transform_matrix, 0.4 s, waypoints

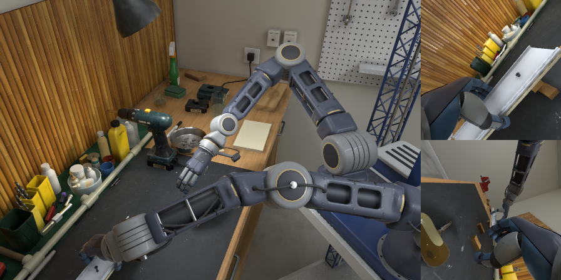R 630 -305 97, 48 0 -87, 66 65 37, 42, tips 13 12 104, 17 67 105, 4 66 105, -11 67 102. L 905 -165 85, 8 -9 -99, -65 75 -12, 55, tips 13 -6 105, 17 -74 105, 3 -74 105, -10 -74 102. Camera 866 375 787, -33 -74 -59, -91 42 -1
right matrix: -0.570 0.663 0.485 0.630 0.758 0.653 -0.002 -0.305 -0.318 0.366 -0.875 0.097; gripper: 0.042; thumb: 0.013 0.012 0.104; index: 0.017 0.067 0.105; middle: 0.004 0.066 0.105; ring: -0.011 0.067 0.102
left matrix: -0.760 -0.645 0.076 0.905 -0.650 0.754 -0.094 -0.165 0.003 -0.120 -0.993 0.085; gripper: 0.055; thumb: 0.013 -0.006 0.105; index: 0.017 -0.074 0.105; middle: 0.003 -0.074 0.105; ring: -0.010 -0.074 0.102

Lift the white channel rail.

right matrix: -0.515 0.757 0.403 0.740 0.606 0.654 -0.453 -0.270 -0.606 0.011 -0.796 0.073; middle: 0.004 0.066 0.104
left matrix: -0.760 -0.646 0.077 0.906 -0.650 0.754 -0.095 -0.165 0.003 -0.122 -0.992 0.086; gripper: 0.041; thumb: 0.012 -0.029 0.102; index: 0.017 -0.062 0.104; middle: 0.003 -0.067 0.104; ring: -0.011 -0.071 0.102
